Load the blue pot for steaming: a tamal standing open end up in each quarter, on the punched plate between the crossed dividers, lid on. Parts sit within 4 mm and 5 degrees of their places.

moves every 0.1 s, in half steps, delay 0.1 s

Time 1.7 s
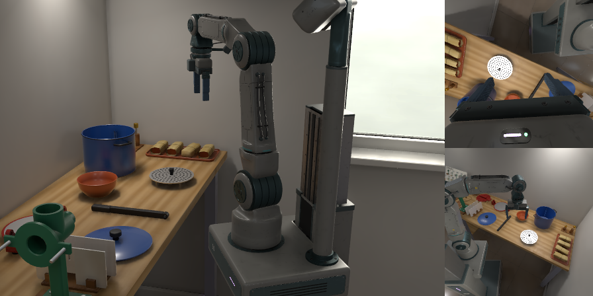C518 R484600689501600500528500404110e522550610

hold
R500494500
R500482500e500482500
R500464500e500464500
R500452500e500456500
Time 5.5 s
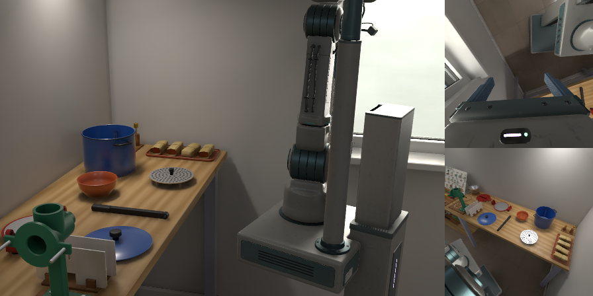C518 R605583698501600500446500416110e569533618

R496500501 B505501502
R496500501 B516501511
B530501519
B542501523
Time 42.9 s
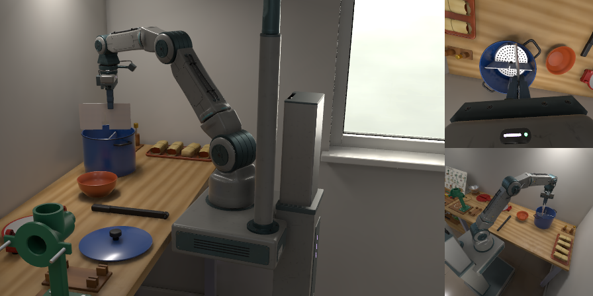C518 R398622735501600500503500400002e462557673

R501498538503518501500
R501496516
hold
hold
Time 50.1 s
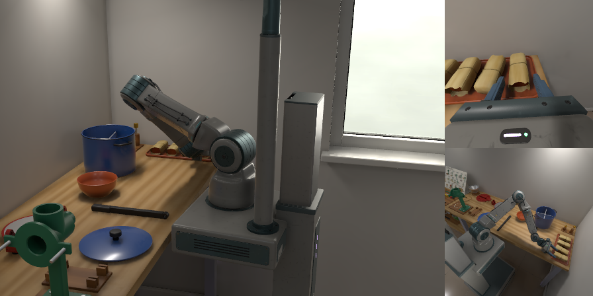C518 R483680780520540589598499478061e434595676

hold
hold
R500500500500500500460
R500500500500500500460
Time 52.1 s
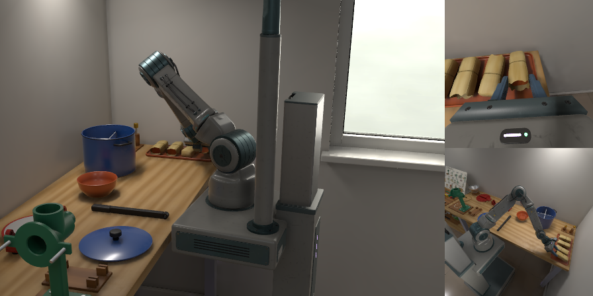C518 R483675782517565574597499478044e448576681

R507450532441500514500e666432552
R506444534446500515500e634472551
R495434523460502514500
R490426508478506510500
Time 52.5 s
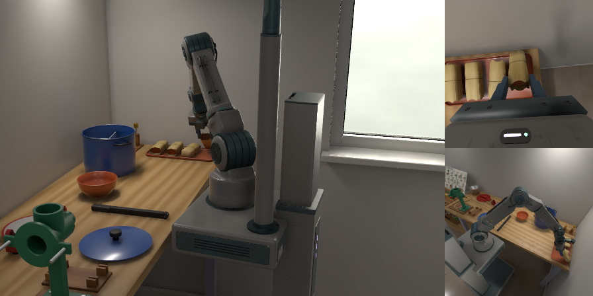C518 R485664788511591540597499477044e481561691

R469422483489520512500
R448418467495536517500
R434424455496546520500
R427434449495552523500
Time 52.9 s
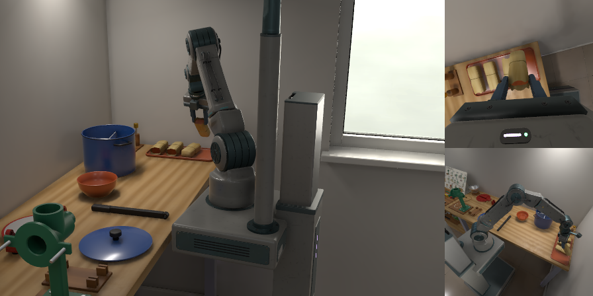C518 R477647784507595532591507459044e484556687

R427442447494554525500
R425446448496554525500
R425450448496554525500
R422454447494556525500
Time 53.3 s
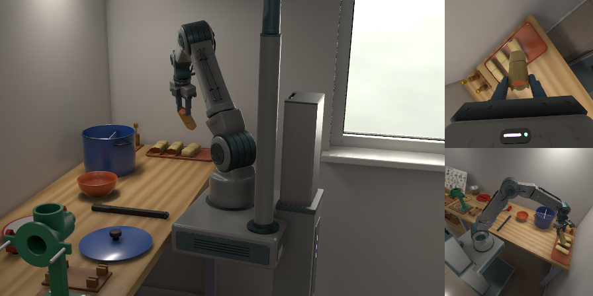C518 R461634773501596527565519426044e480550677

R422458447494556525500
R422462447494556525500
R421466445494556525500
R420468447496558525500
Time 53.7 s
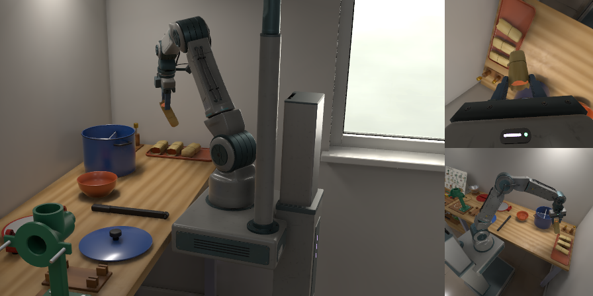C518 R444626761493597523524524406044e477547668

R420470447496558525500e480490456
R420472447495556527500e482492455
R420476447495556527500e486492458
R423480449494558525500
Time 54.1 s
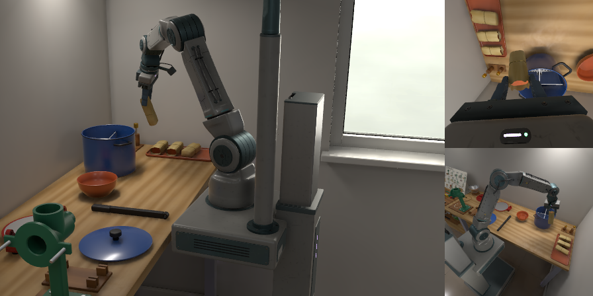C518 R427619749484596525478521405044e473544658

R420486447494558525500
R420490447494558525500
R428496451496554525500
R437504459497548522500
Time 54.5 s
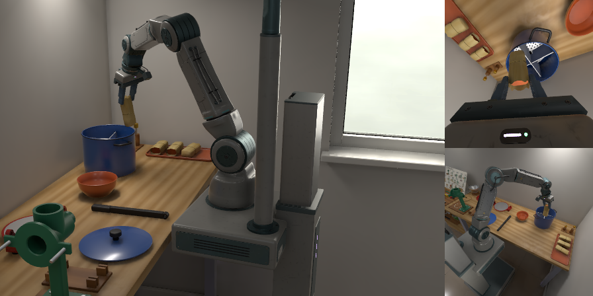C518 R410617738478593529437509423044e470543650

R454512472497534516500
R471516483497520510500
R489512493498510505500
hold
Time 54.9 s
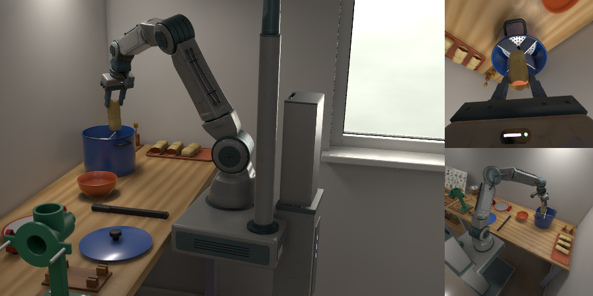C518 R401620732476591533421501439044e466544644

hold
R500498500
hold
R500508500502500499500
R502520499503502501500
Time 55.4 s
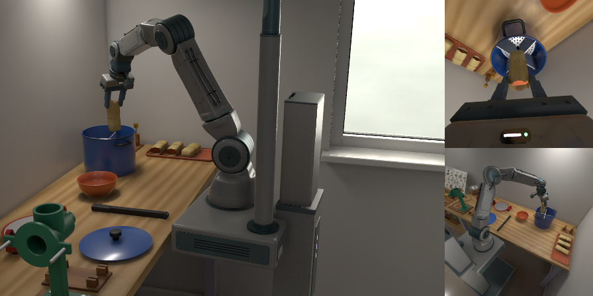C518 R401620732475591532421500439044e466544644

R502542499
R502560499
R503576501
R500586500
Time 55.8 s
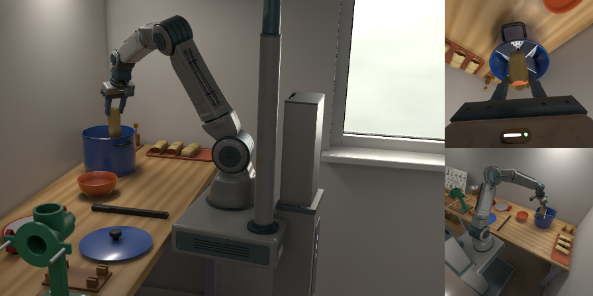C518 R401628732475591534420501440044e464545645

R502588499
R502584499
R503568501
R500552500
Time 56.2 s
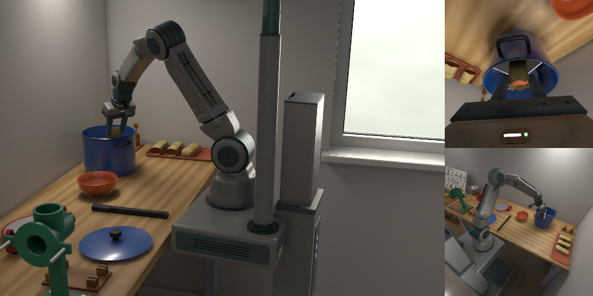C518 R401647732475591534420500440044e458550649

R500534500
R502520499
R502508499
hold
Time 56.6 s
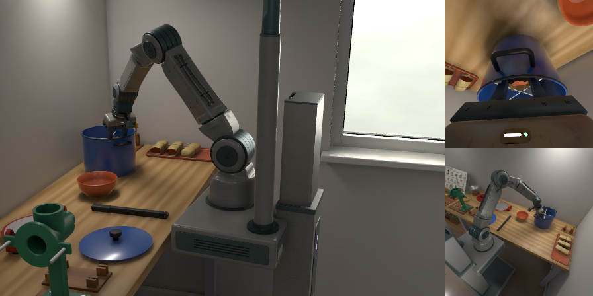C518 R401656732475591534420500440044e456552652

hold
R499502498500500500510
R500502500500500500506
hold
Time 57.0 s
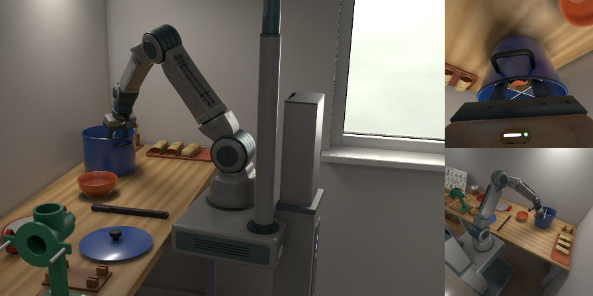C518 R401656732475591534420501440054e456552652

hold
hold
hold
hold
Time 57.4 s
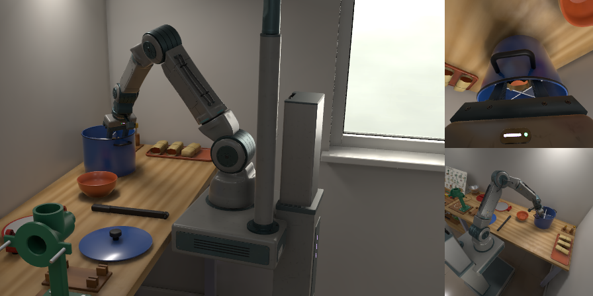C518 R401656732475591534420501440050e456552652

R500486500
R500470500
R502448499
R509432501500502500500
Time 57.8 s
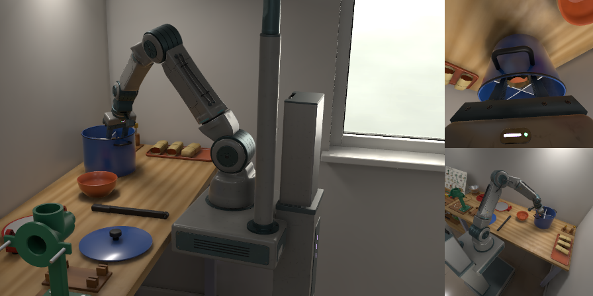C518 R401653732475591534420501440050e457551651

R531432510504510501500
R555442525511520502500e522478465
R578464543514530504500
R592486557518538502503
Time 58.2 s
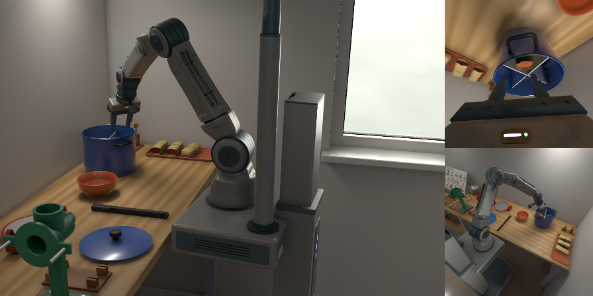C518 R408639735477589539416502446050e462546645

R593506571518542504500
R586522578518540504500
R580536584520538502500
R573544587520538502500
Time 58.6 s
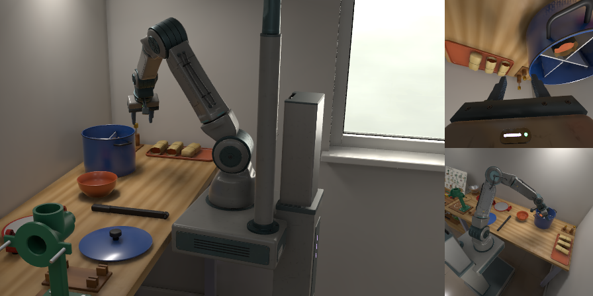C518 R427640749488582555404504473053e460548645

R563552588518536502500
R556558588516534503503
R548566589516530503500
R540570585516528503500
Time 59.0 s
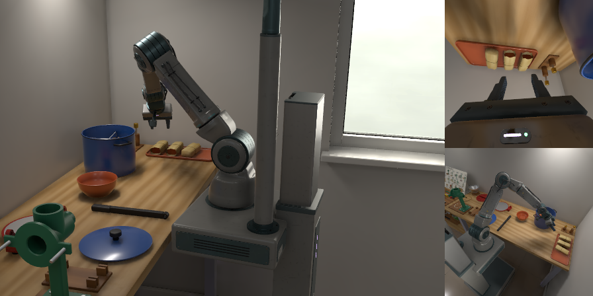C518 R441651768503574567400504500055e447560655

R531570576511524502500
R521564560510518503500
R513548538507512502500
R505534520
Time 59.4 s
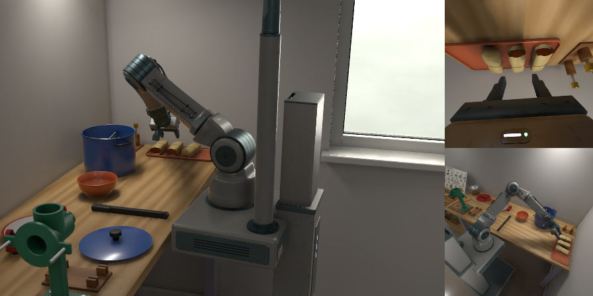C518 R448665785515568572402501519056e438579668

R501516508502502499500
R501506502
hold
hold
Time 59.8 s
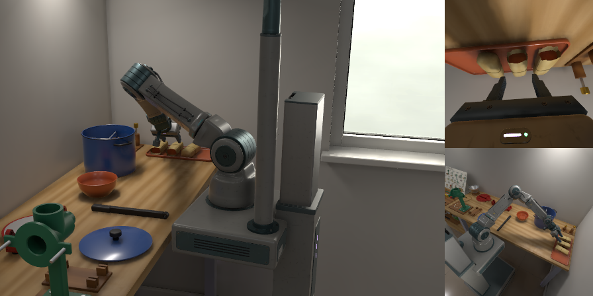C518 R449670788517567572402501522056e435584670

R499514498
R499530496499500503500
R499546498
R500552500
